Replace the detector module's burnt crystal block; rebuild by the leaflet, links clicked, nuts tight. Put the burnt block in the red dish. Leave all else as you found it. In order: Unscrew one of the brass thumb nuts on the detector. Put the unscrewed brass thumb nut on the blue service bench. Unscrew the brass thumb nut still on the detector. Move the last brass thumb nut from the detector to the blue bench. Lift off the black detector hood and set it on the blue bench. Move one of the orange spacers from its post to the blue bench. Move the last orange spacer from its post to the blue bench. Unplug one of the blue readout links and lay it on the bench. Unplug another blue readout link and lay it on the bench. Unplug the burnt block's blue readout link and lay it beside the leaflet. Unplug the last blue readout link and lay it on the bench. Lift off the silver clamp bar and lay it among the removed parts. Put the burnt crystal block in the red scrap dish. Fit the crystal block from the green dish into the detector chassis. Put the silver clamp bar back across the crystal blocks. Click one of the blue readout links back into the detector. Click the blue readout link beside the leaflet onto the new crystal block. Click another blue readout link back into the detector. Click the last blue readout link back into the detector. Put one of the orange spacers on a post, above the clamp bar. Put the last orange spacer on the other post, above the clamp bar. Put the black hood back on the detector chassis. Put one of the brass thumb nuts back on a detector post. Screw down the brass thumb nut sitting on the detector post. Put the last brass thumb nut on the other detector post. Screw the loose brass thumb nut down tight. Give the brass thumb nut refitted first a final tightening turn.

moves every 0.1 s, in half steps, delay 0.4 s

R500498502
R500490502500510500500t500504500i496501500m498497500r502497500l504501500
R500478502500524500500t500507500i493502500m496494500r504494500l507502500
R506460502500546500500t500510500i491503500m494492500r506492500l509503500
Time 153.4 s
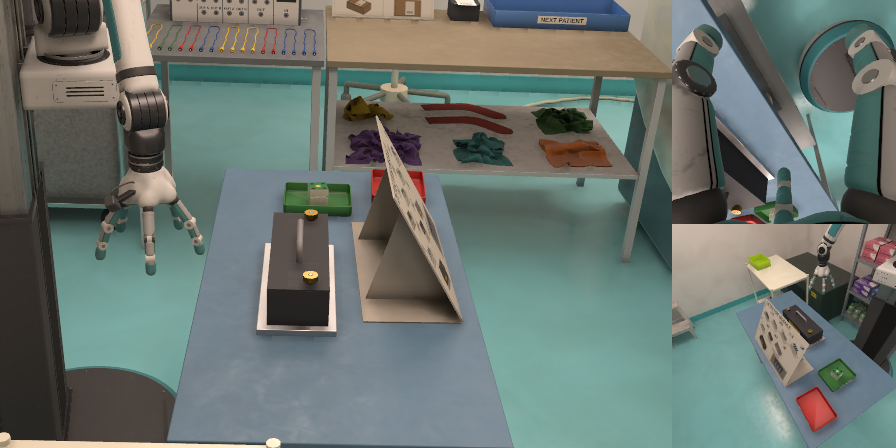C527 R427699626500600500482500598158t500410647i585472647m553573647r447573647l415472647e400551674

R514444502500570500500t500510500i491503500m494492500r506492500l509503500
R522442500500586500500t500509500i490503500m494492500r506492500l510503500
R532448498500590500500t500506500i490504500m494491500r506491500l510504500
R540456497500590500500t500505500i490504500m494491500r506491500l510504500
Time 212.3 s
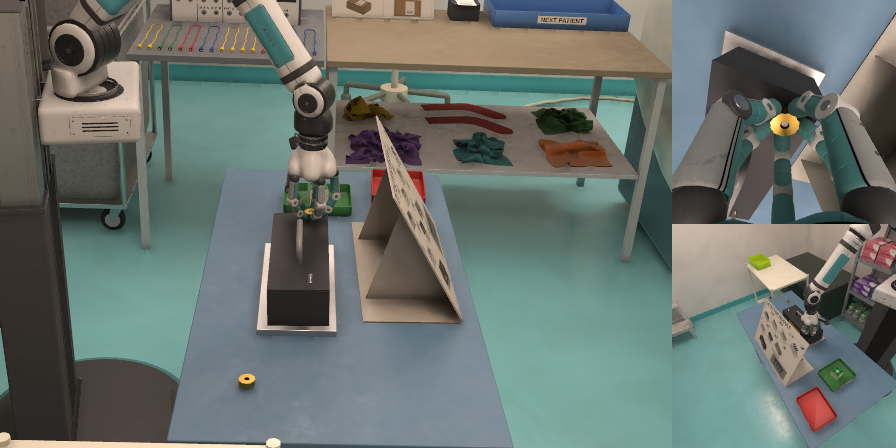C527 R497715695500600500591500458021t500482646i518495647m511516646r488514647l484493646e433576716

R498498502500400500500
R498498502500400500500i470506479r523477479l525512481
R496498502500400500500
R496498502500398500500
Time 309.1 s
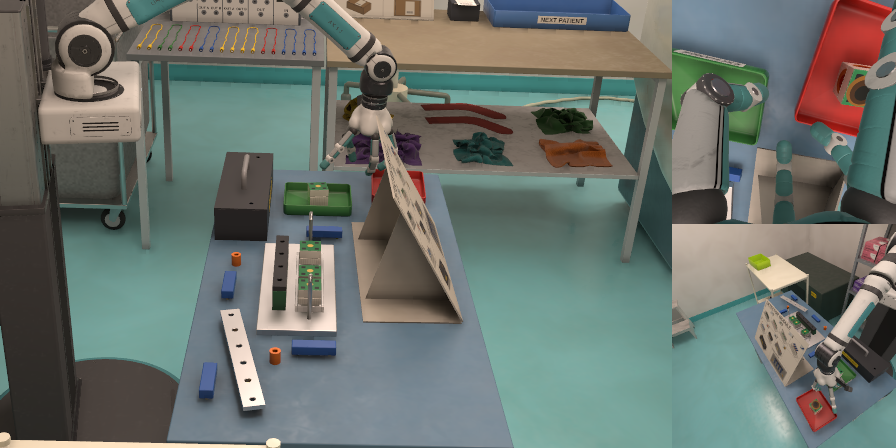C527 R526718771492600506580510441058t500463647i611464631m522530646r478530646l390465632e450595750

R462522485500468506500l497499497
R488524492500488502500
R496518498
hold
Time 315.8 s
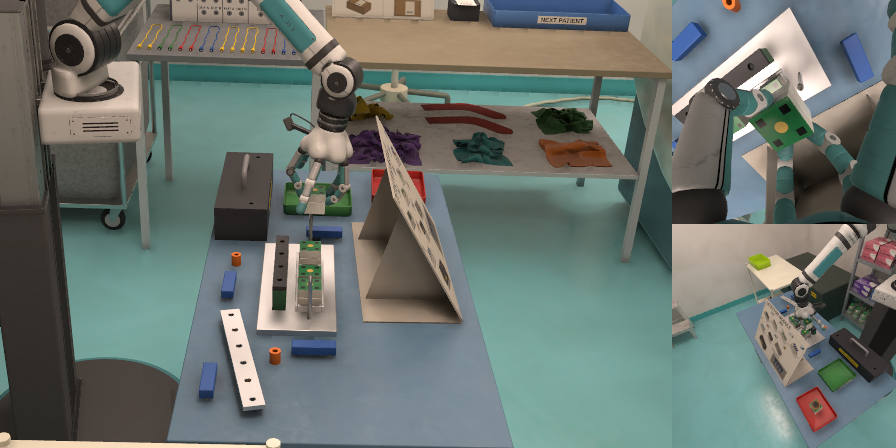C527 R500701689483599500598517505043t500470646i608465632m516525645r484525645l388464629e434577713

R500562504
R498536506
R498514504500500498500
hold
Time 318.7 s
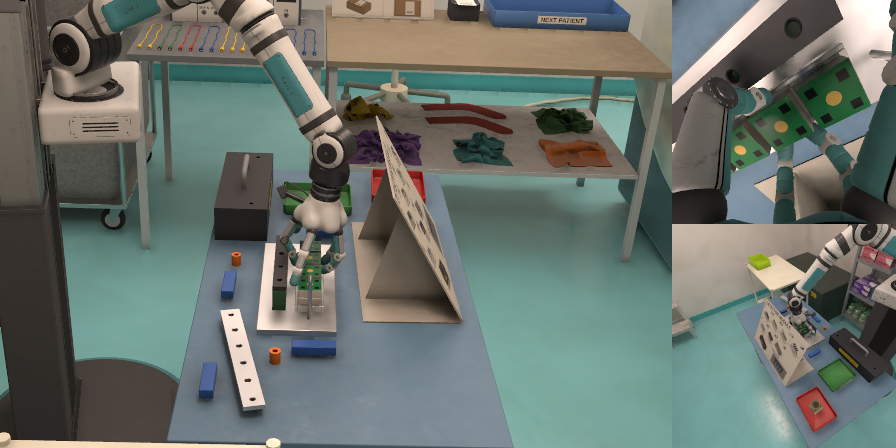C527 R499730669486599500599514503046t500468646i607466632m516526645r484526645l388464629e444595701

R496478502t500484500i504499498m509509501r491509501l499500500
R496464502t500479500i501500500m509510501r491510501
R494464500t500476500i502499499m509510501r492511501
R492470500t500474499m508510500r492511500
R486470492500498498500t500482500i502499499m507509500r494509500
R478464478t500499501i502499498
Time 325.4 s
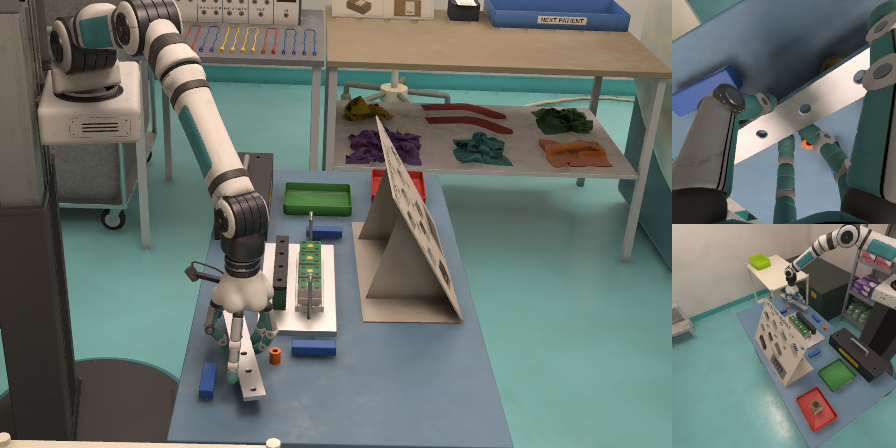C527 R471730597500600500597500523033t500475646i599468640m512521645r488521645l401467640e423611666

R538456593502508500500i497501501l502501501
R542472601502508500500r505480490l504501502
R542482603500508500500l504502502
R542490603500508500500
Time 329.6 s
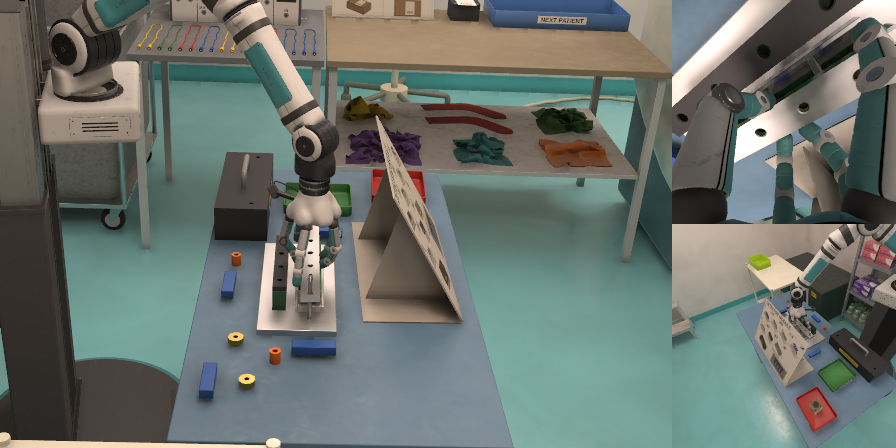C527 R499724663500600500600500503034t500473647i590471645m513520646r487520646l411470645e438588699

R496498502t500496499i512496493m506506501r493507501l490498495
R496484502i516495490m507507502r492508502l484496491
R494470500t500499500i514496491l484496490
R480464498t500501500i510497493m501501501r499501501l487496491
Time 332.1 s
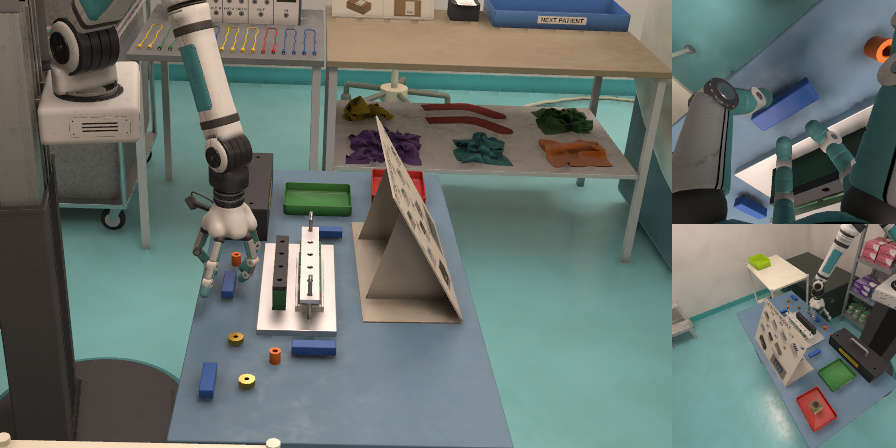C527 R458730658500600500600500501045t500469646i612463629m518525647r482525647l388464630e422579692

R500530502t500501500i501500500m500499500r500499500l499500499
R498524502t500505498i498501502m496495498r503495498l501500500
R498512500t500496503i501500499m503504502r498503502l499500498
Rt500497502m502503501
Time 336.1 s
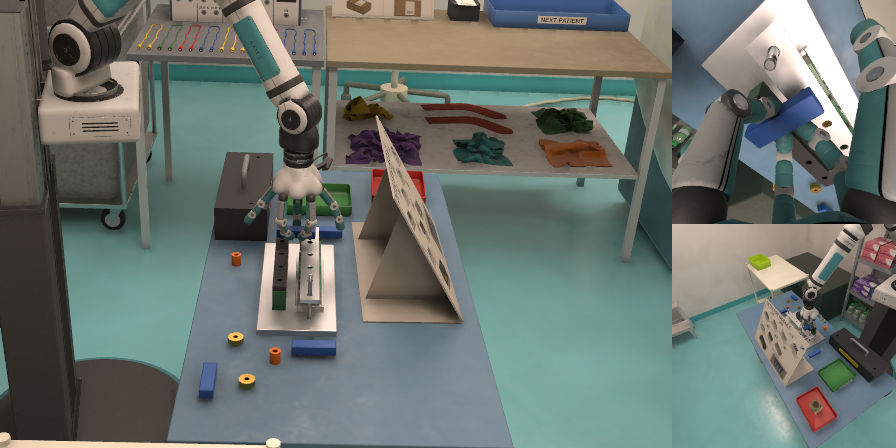C527 R490719681500600500500500400023t500480647i589471645m511516647r489516646l400467640e432577709

R498520500i497501501
R498520500i497501501m488478484
Rm487479484r514479484
hold
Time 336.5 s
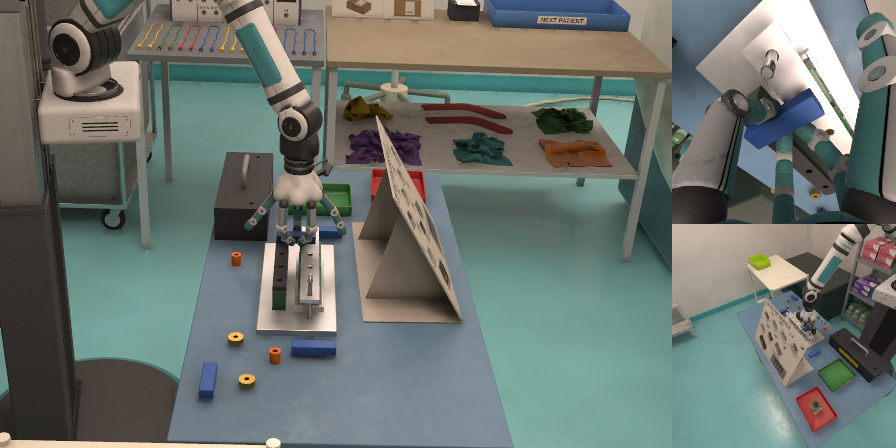C527 R491722681500600500501500400020t500481646i593470643m509515645r490515645l400467640e434579708

hold
R496504498
R496492498
R496490498
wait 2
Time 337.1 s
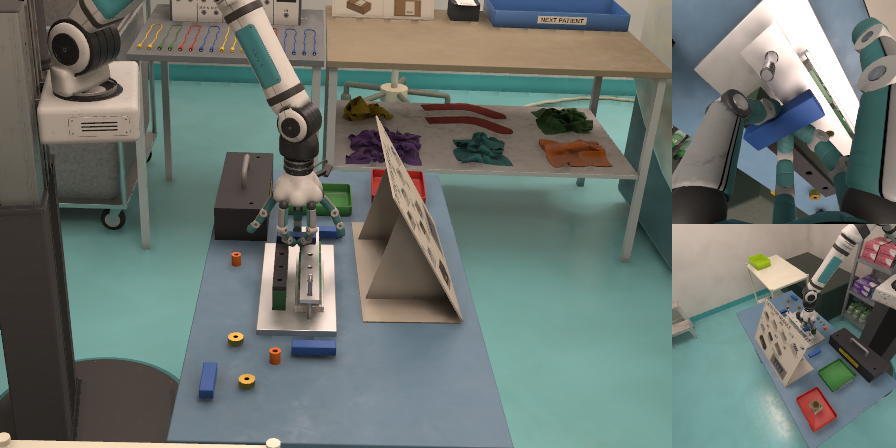C527 R491723681500600500502500400019t500482646i590471644m509515644r491515645l405469643e434580708

Rt500516491m493488493r507489493l498499499
Rt500501500m500499500r500499500l499500500
Rt500499500m500501500r499500500
Rm500501500r499500500
Rt500501498m501501499r499501499
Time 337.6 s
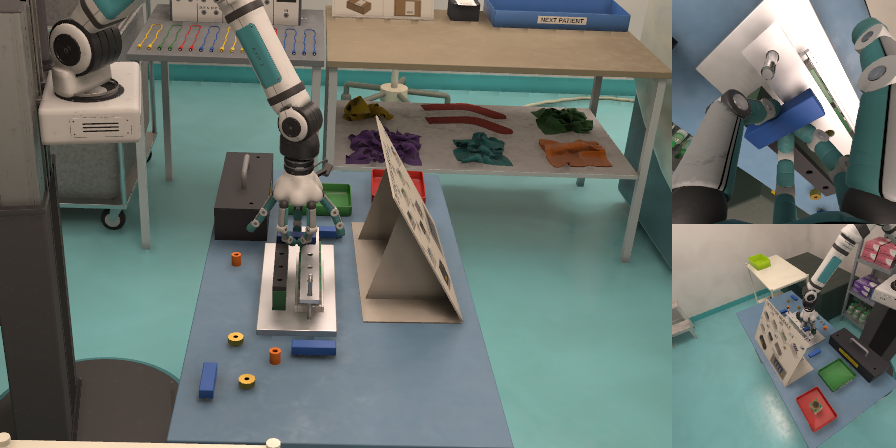C527 R491722682500600500501500400019t500482646i590471644m509515645r492515645l405469643e434579708

Rt500500499i501500499r498501500l498499499
Rt500498499i504499498m503502500r497503500l496498497
R500494500
R500480500l497499498
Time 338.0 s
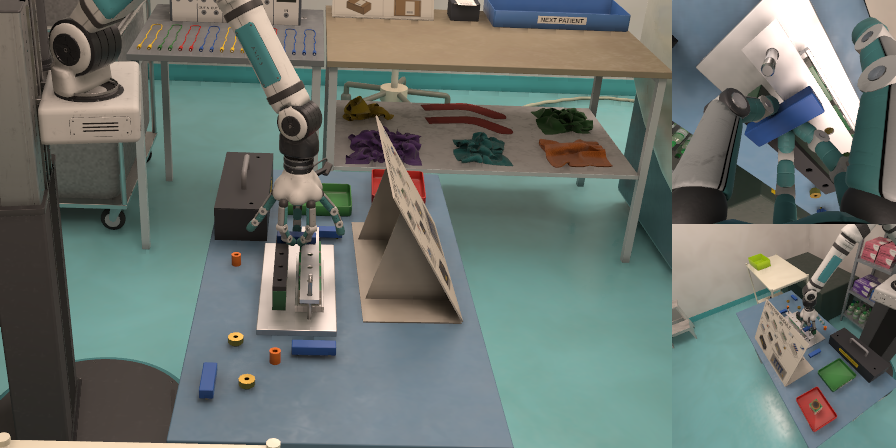C527 R490722681500600500501500400023t500478647i590471644m509517646r491516646l405469643e433579708

R498468502i507498496r499501500l494499496
R496476502t500499501i513496492m502501501r498501501l490497493
R496484502i514495491m502501501r498501501
R494466514i512496492r498501501l492498493
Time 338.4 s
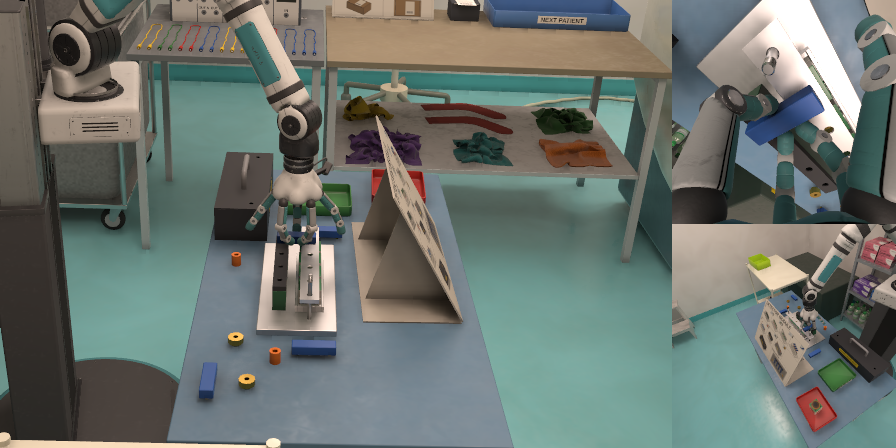C527 R490721681500600500501500400028t500477646i592470643m511518645r489518645l403468642e433579708

R491446530i508497494l493498494
R485448558m501501500
R483466584i502499498r499500500l496499497
R498486596
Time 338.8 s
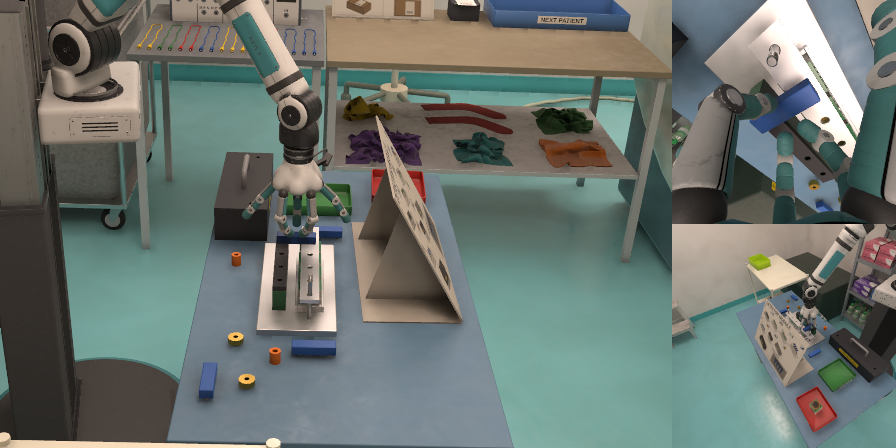C527 R490716681500600500501500400031t500475646i604466636m513519646r487520646l395466636e431576709

R518502594i501500499
R539518583l499499499
R555532569
R559550553i502499498
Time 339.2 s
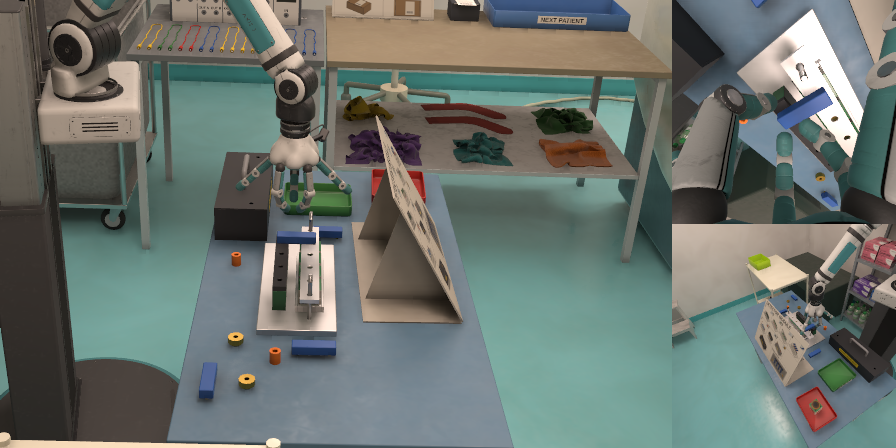C527 R488706694500600500501500400033t500475647i612464630m514520646r486520646l388464630e424568717

R555566539l499500499
R536572523
R518568510i501500499
R506550502
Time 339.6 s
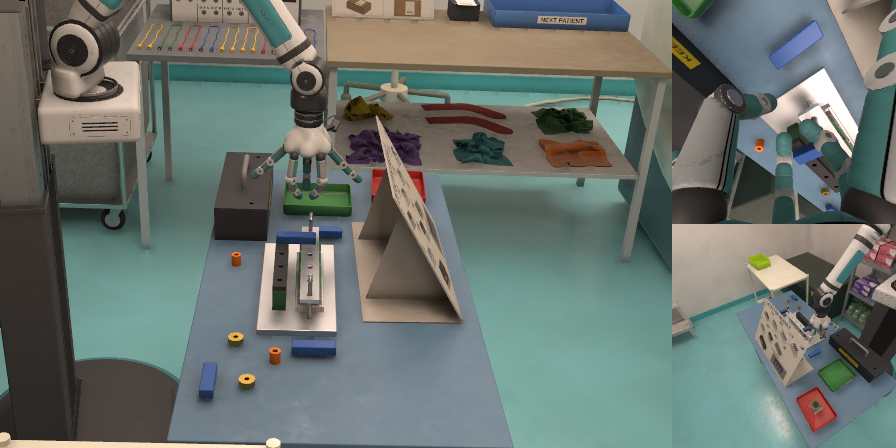C527 R494709711499600499501499400033t500475647i611464631m514520646r486520646l388464630e430571725

R500532500
R498514498
hold
Ri502499498
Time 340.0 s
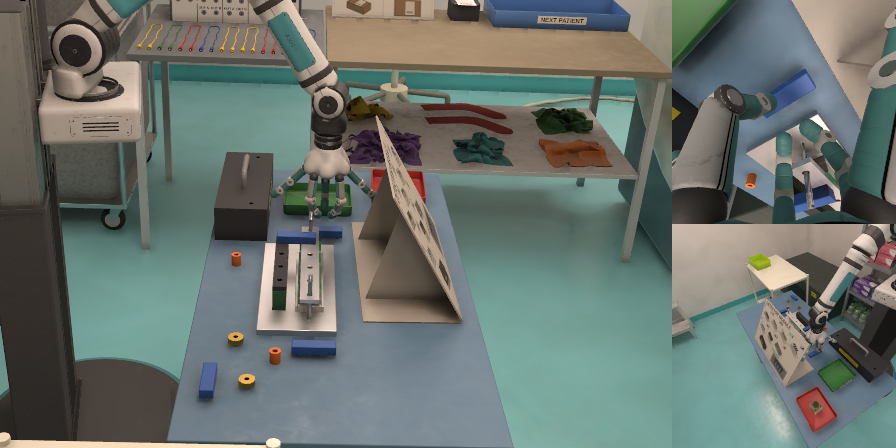C527 R505724719499600500501500400033t500475647i613463629m514520646r486520646l388464630e443583727

hold
R498500500
R498514498
R498528498500498498500
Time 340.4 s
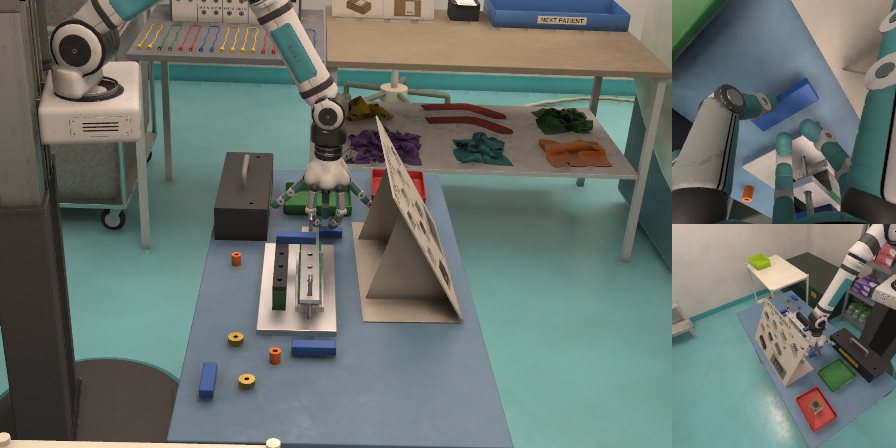C527 R505730719499600500501500400033t500475647i611464631m514520646r486520646l389464631e445586726

R498530498
R498524500500500500500
R498514500
hold
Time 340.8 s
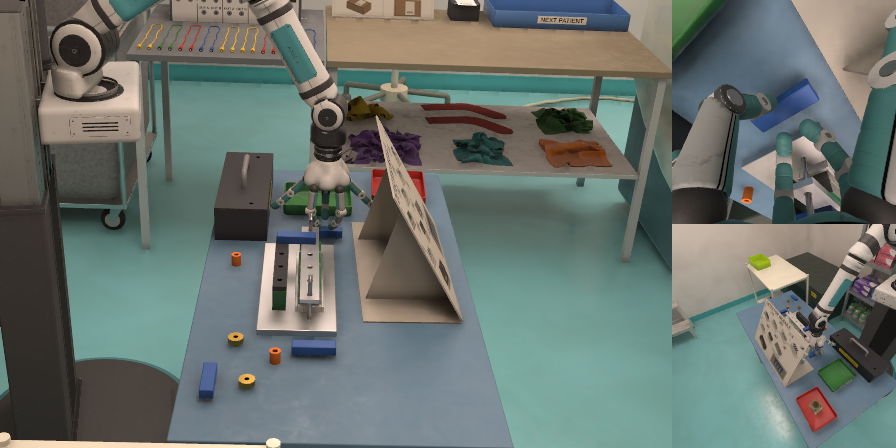C527 R505731719500600500501500400033t500475647i613463629m514520646r486520646l389464631e445586726

hold
Rt500502500m500499500r501499500
Rt500505500m497496500r503496500
Rt500505500m495493500r505494500
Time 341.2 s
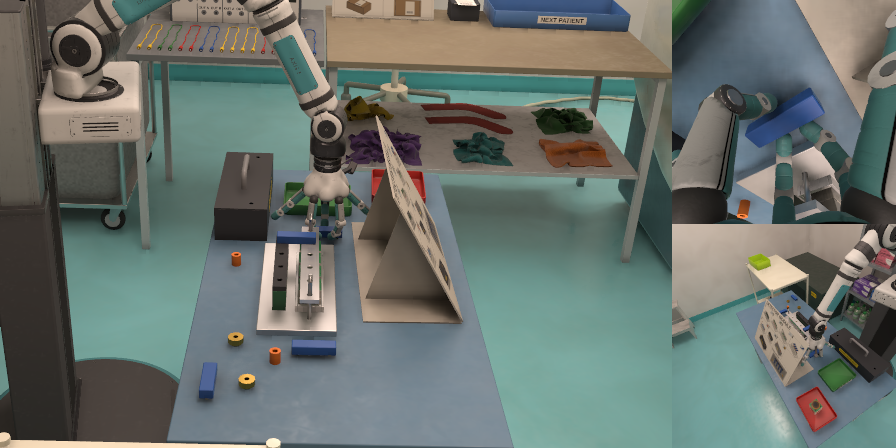C527 R505737719500600500502500400033t500475647i613463629m514520646r486520646l389464631e448590726

Rt500505500m496494500r503496500
Rt500501500m500499500
Rt500504497i499500501m499499498r501498498l499500499
Rt500508496i496501504m497496497r502496497l502501502
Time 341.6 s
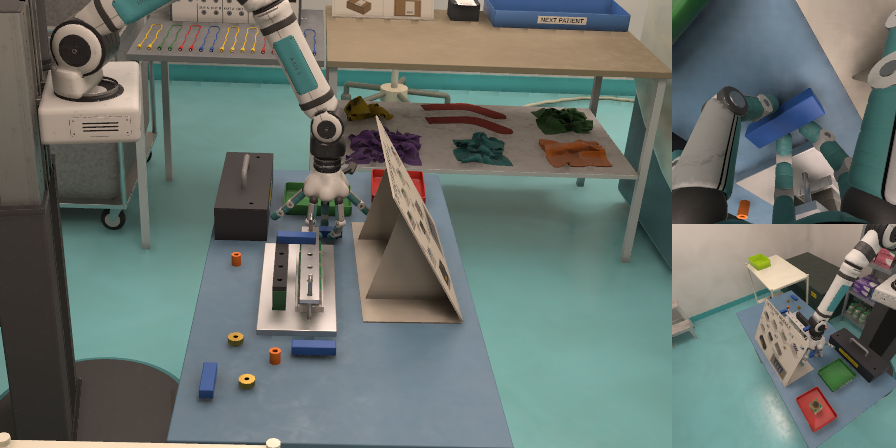C527 R505737719500600500502500400028t500478647i613463629m513518646r487518647l389464631e448590726

Rt500508496i493503507l506502505
Ri493503506r502495498l507502506
R498494498t500506497i493503506m498495498l507502506
R498478498i494502504l506502505
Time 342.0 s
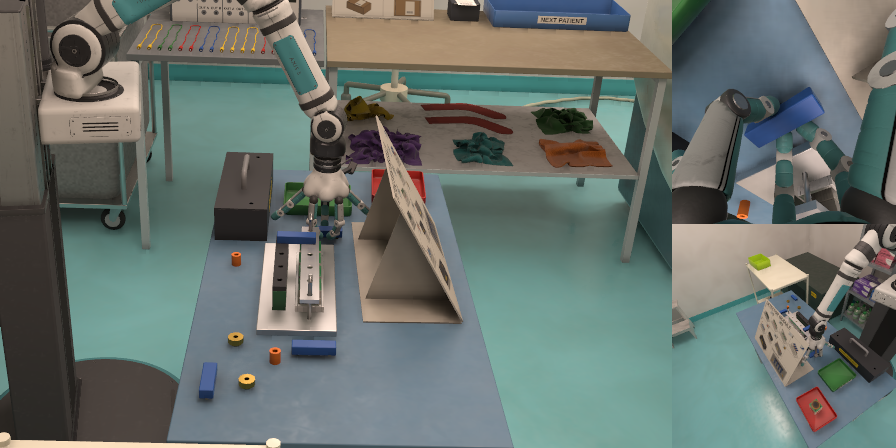C527 R505737719500600500502500400025t500480647i613463629m512517647r489516647l389464631e448590726

R498458500i497501502
R498430500
R496406496
R490396490
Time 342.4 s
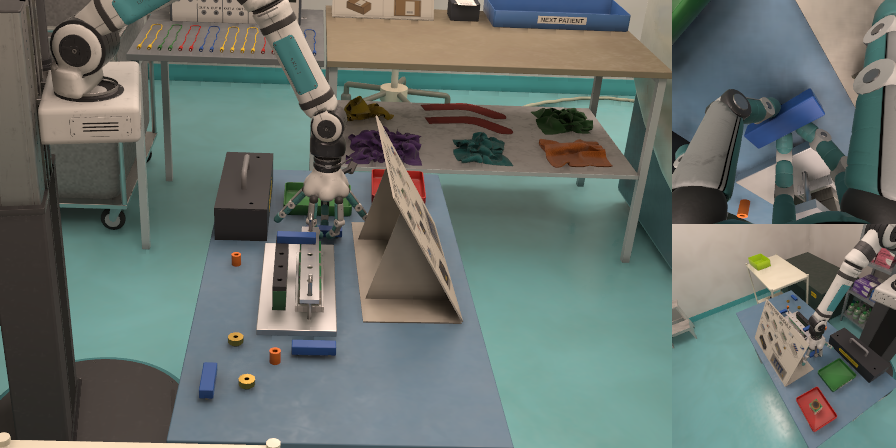C527 R505736718500600500502500400024t500480646i603467638m511517646r488516646l396466637e448590726

R484396484
R474400474
R463406463
R451420449
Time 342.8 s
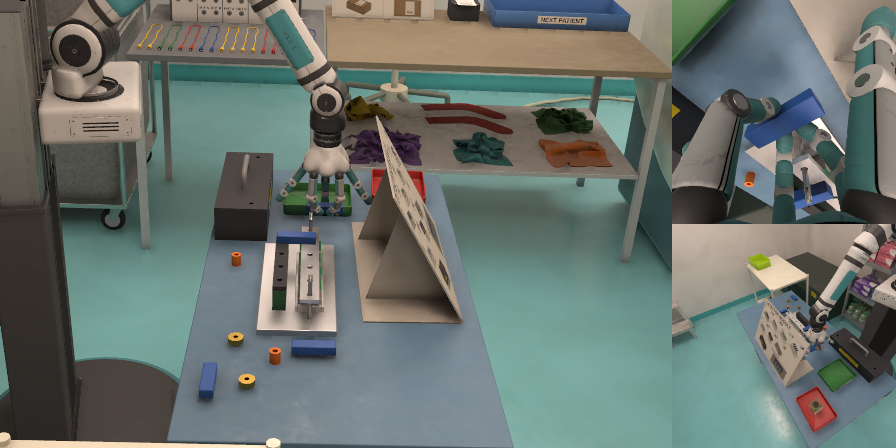C527 R504719718500600500502500400024t500480646i597469642m511517646r489516646l401468640e440580726

R447434437
R451452421i503499498m499494497
R458468409500498502500
R476486400
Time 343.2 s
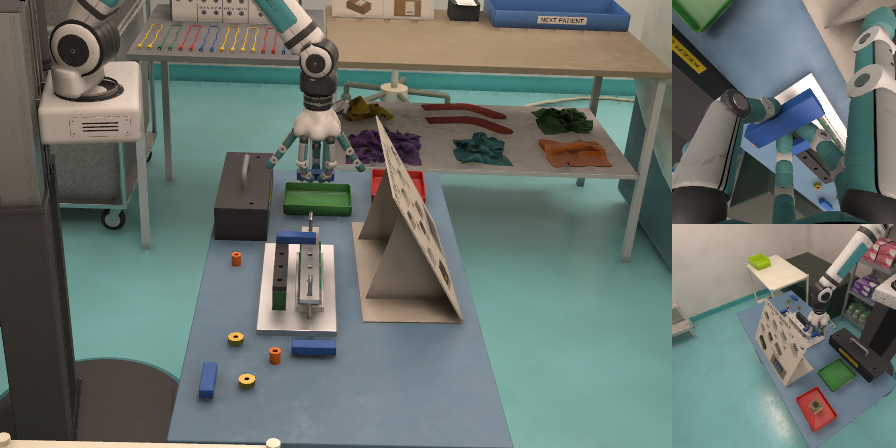C527 R498698711501600500502500400024t500480646i597469642m511517646r489516646l401468641e426568726

R492500396
R504524400
R513548412
R513574434
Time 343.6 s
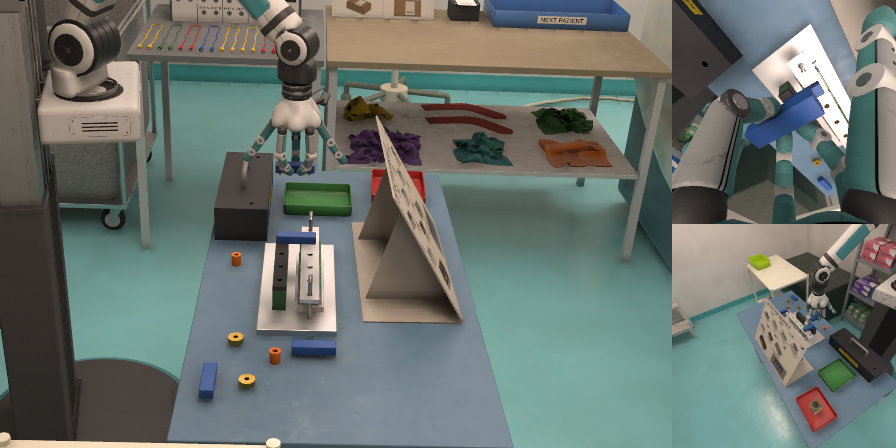C527 R488689693500600500503500400023t500480646i598469642m512516646r489516646l401468641e414562722

R511590458
R506590482
R500582496
R496560502
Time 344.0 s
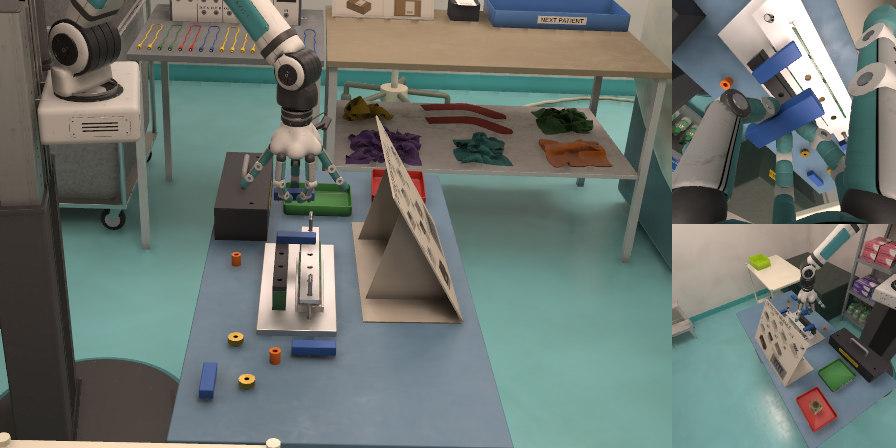C527 R490696672500600501503501400023t500480646i598468641m512516646r489516646l401468641e420567711

R496536502
R498514502
hold
hold
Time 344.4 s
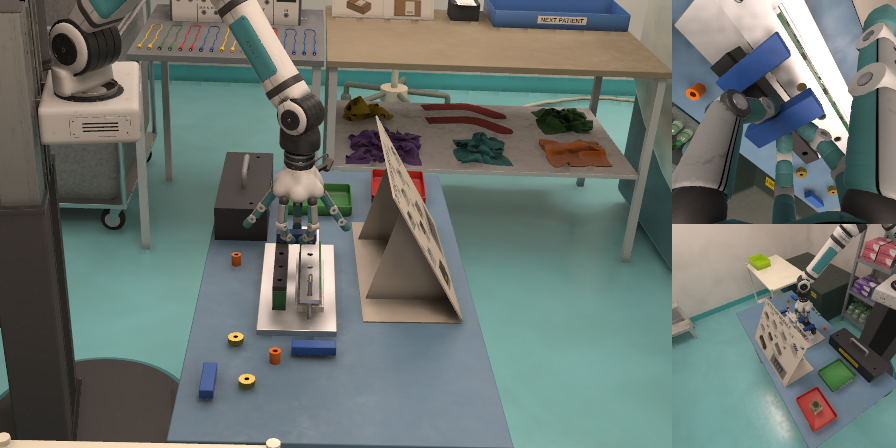C527 R491716668499600500503500400023t500480646i598468641m512516646r489516646l401468641e430578704

hold
R498508500500502502500t500514493i504499497m495490495r505489494l497499498
R498516500500502504500t500523486i504498497m489483489r510482488
R498518502500502504500t500529479i503499498m486478484r514477483l498499498
R500518502t500529479
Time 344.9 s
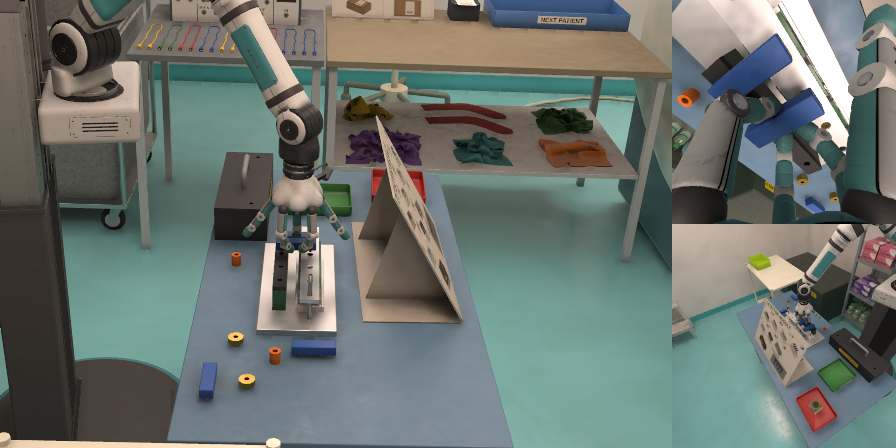C527 R491719668500600500503500400023t500480646i598468641m512516646r489516646l401468641e432580702

R498518500i500500499l501500500
R498520500t500528481i499500500l504501503
R496520500t500528480m486479484r514479484l506502504
Ri495502503m487480485
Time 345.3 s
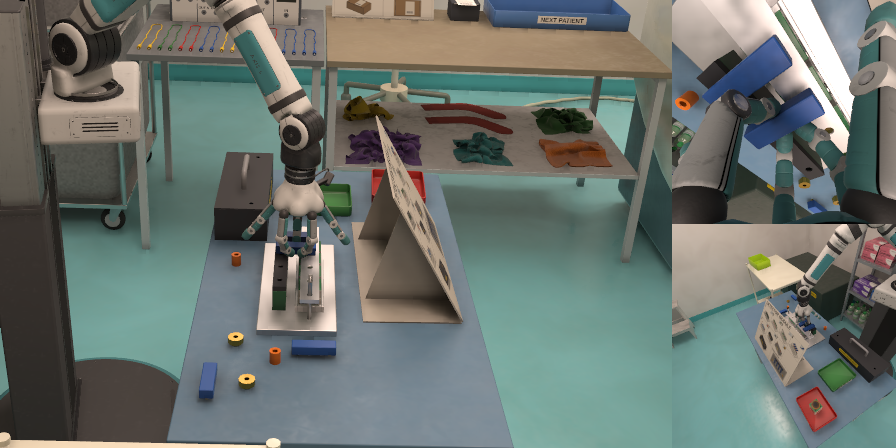C527 R491721668498600500502500400021t500481646i599468640m510515645r490515645l399467639e434583702

Ri494502504l501500500
Ri494502504l501500500
R496516500
R496504500i499500500l503501502
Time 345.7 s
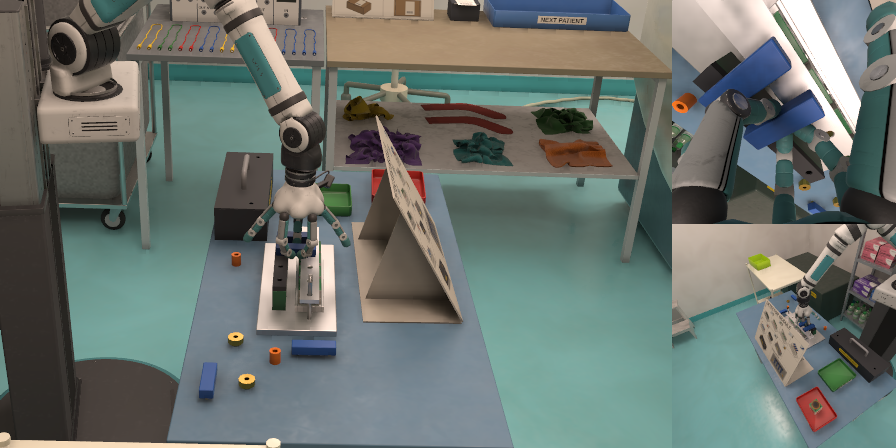C527 R491723668498600500501500400020t500482645i599468640m509515644r490515645l402468641e435583701

R496492500l504501502
R496490500
Rt500528481i498501501m486478484l501501501
Ri497501501l501501500
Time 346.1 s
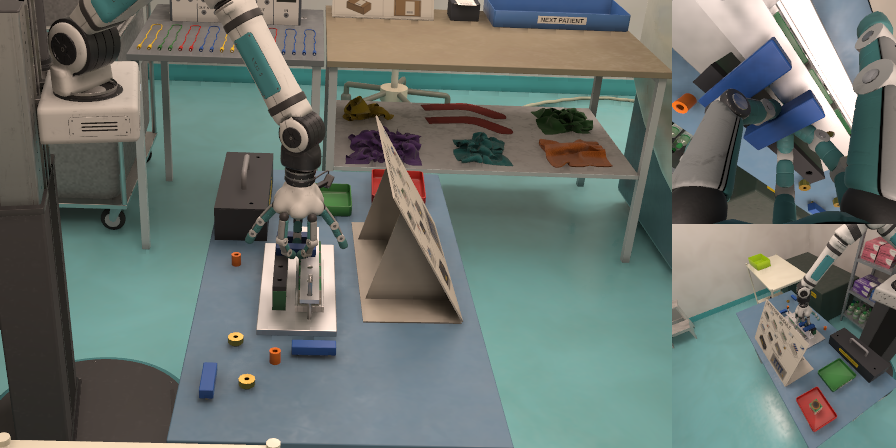C527 R491723669498600500501500400020t500482645i593470644m509515644r491515645l405469642e435583701

hold
Rt500522487m490483489r510483489l500500499
R498492500t500508496i501500500m497494497r503494497l499499500
Rt500500499i502499499m501500500r499500500
Rt500500499m500501500r499501500
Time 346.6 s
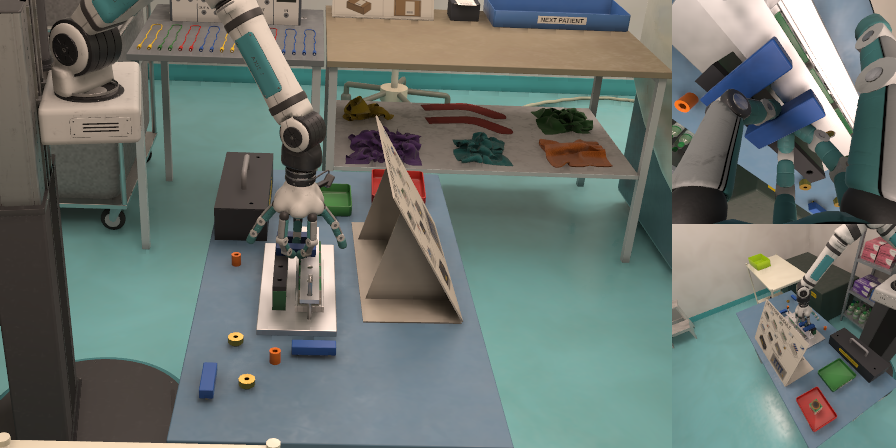C527 R491722669497600500501500400020t500482645i591471644m509516645r492515645l409471645e434583702

Rt500500499m500501499
Rt500500499m501501499r499501499
Rt500499499m502501499r498502499
Rm502501500
R498496500r499501500
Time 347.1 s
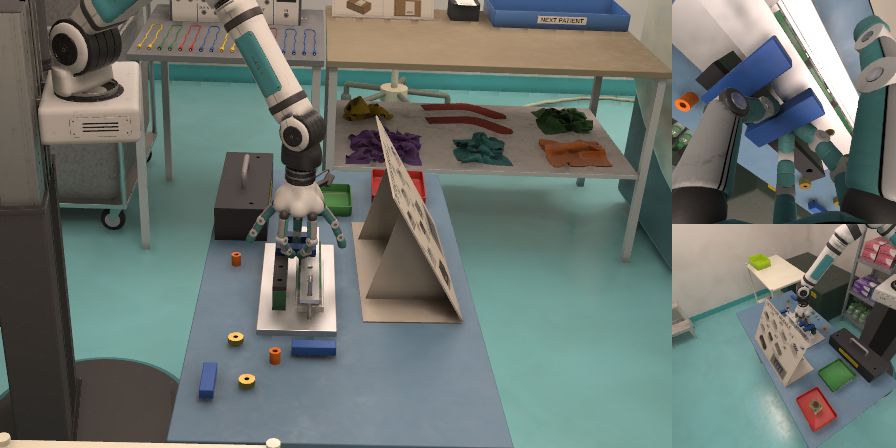C527 R491722668497600500501500400023t500479646i591470644m510517646r491517646l408470644e434583702

R498480500
R498460498
R500440482
R505432462t500499501i509497495m501501501r498501501l490497494
R511448432t500498501i515495491m502501501r497501501l489497493
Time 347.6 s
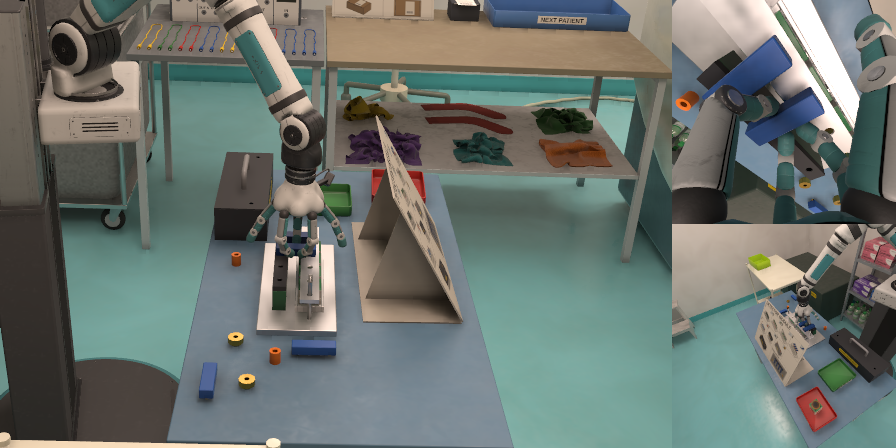C527 R491721668497600500501500400027t500478645i592470644m511518645r489519645l408470645e434582702

R514472406500500500500t500498501i515495490m503501501l489497493
R516488394500500498500t500498501i511497491m502501501r498501501l491497493
R516496392m502501501l491497493
R514500394l493498494
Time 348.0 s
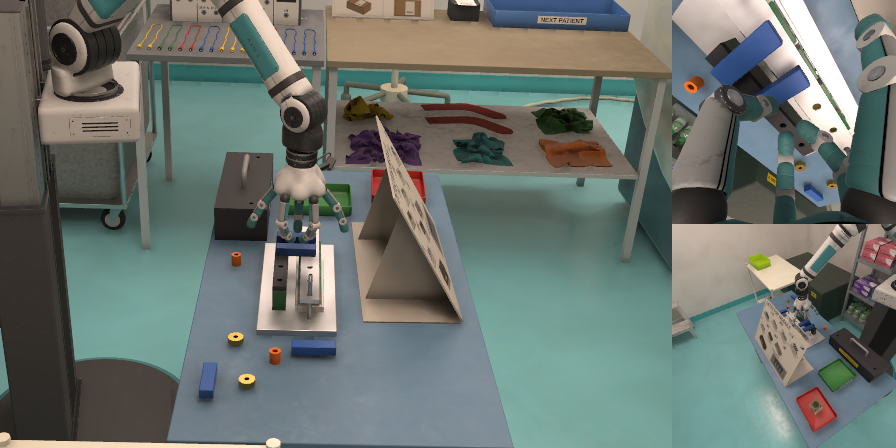C527 R492710664498600500501500400028t500478645i593469643m511518645r489519645l407469644e429578703

R514502394498498498500r499500500l494498494
R516510396
R516524400
R514544410500500498500
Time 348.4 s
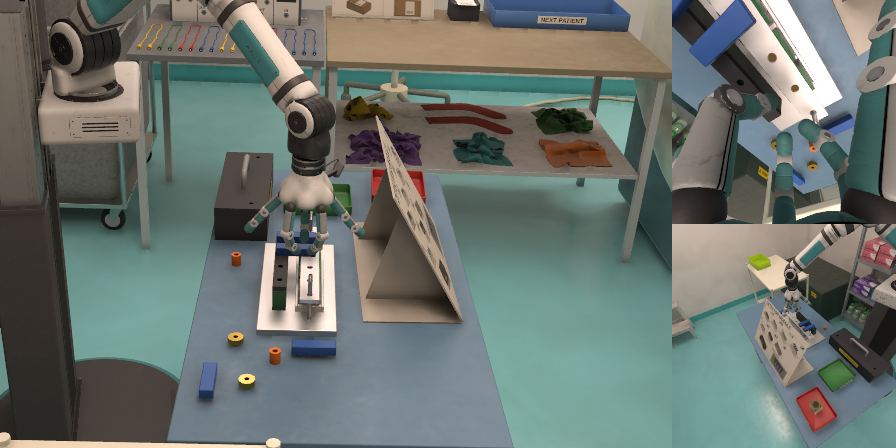C527 R496706642498600500501501400032t500476646i606465635m514520646r486520646l394465635e430585693

R511562422
R507576448498500496500
R504576474
R500558492
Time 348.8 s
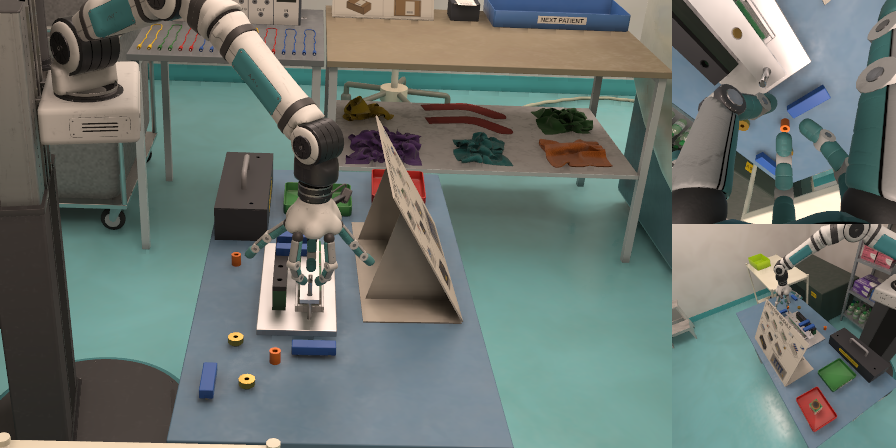C527 R500709618499600500502500400033t500475647i606466635m514520647r485520646l388464630e434601680

R498536498
R498514502
R498502502
hold
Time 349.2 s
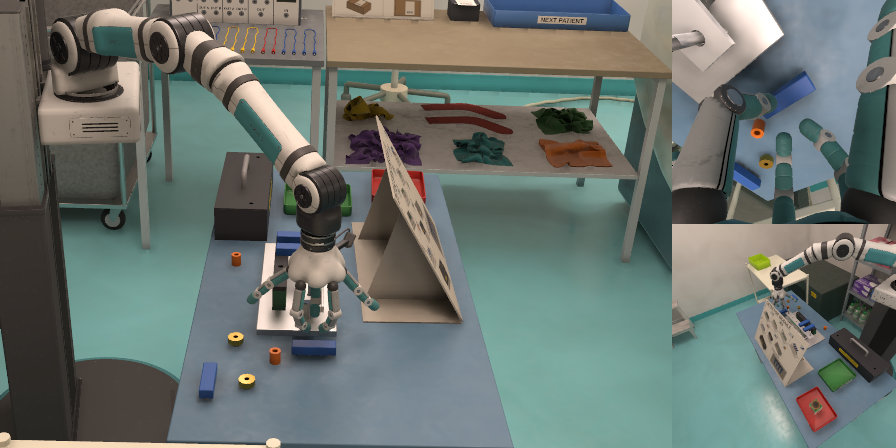C527 R502725605500600501502501400033t500475647i606466635m515520647r485520646l388463629e436622672

hold
R498514502
R498528502
R498530502
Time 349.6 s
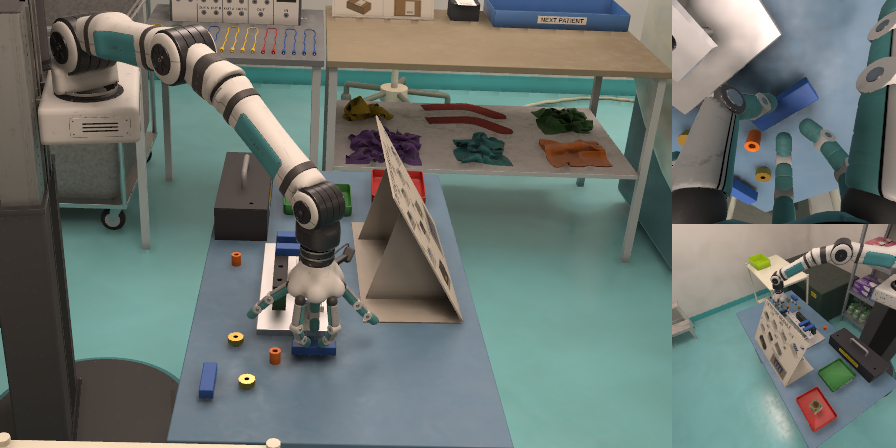C527 R502730605500600500502500400033t500475647i606466635m515520647r485520646l388463629e437626672

R498522502
R498512502
hold
hold
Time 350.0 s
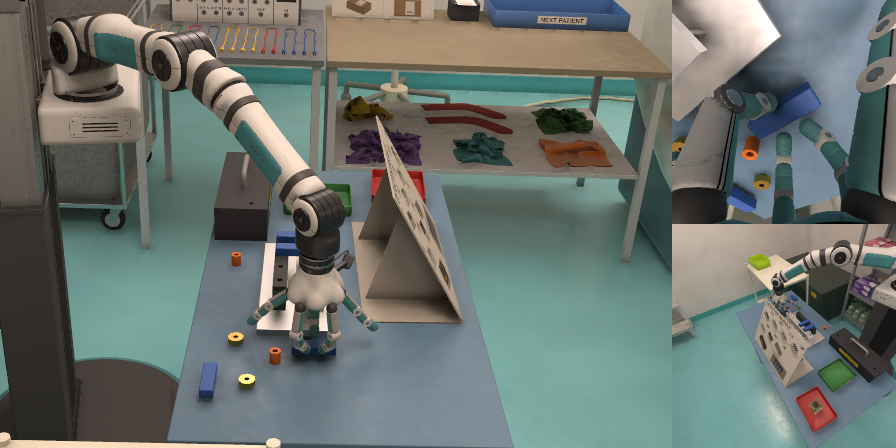C527 R502734605500600500502500400033t500475647i606466635m515520647r485520646l388463629e437628672

hold
hold
hold
R498496502
hold
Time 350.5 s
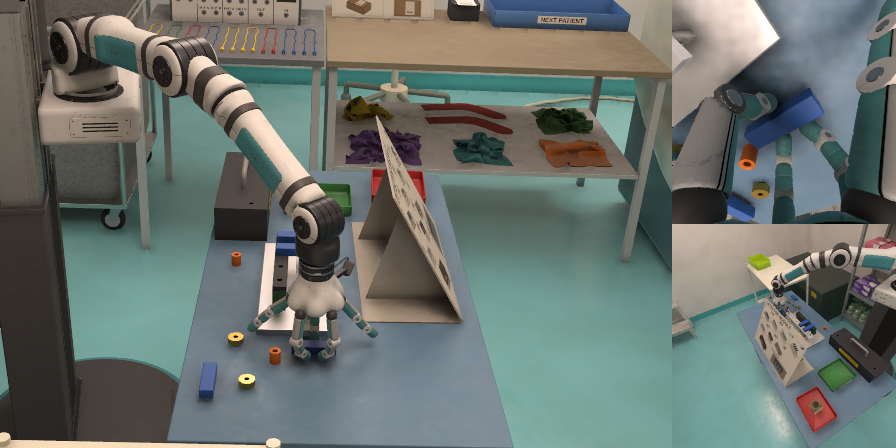C527 R502737605500600500502500400033t500475647i606466635m515520647r485520646l388463629e437631671

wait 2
Rt500504500i506498494m498497500r502498500
Rt500507500m496494500r504495500
Rt500505500m497496500r506492500
Rt500505500m497496500r503496500
Rt500503499m498498499r500499499
Rt500506496i503499497m497496497r501498497l501500502
Rt500508495i499500501m496494496r503495496l504501504
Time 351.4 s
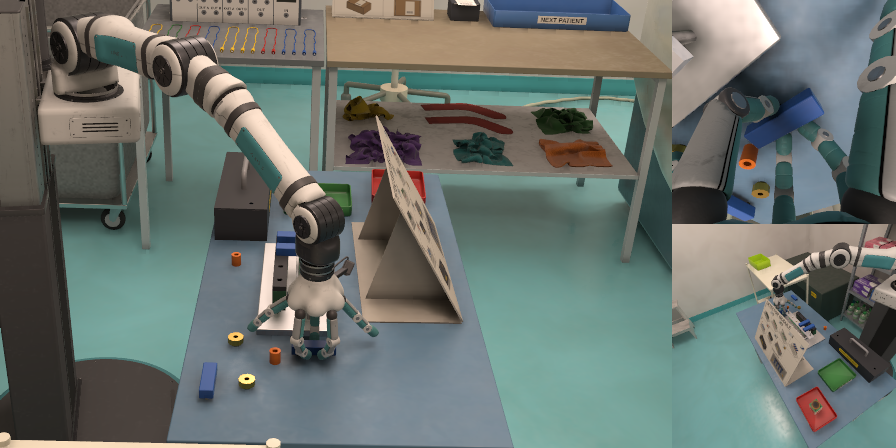C527 R502737605500600500502500400026t500479647i608465634m513517647r487518647l388463629e437631671

Ri496501503m497494497r503495497l506502505
Ri495501504r503495498l506502505
R498494502t500507497i495501504l506502505
R498480502i495502504m497494497l506502505
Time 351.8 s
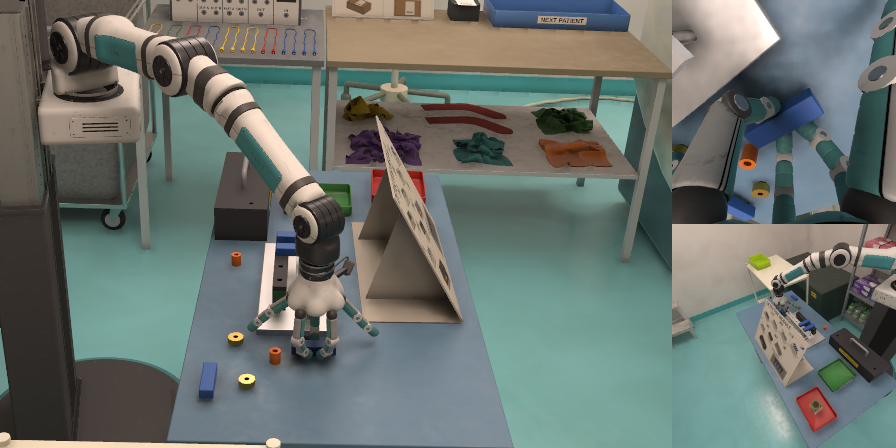C527 R502737605500600500502500400024t500480647i608465634m511517647r488517646l388463629e437631671

R496460504i497501502l506502504
R496432508l506502504
R494410516l506502504
R493404532i501500499m498493497r502495498l507502504
